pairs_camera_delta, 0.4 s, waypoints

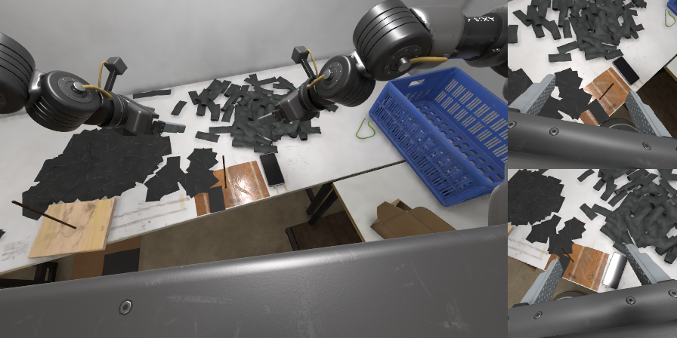R 58 -154 541, -49 -1 87, 68 -63 37, 90. L -227 -126 521, 36 -10 93, 84 47 -28, 100. Base. Camera 782, 0 -51 -86

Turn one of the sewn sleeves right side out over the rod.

R: position x=+0 y=+49 z=+83 | L: position x=+0 y=+49 z=+83 | base forward=+0 left=+0 turn_left=+0.0
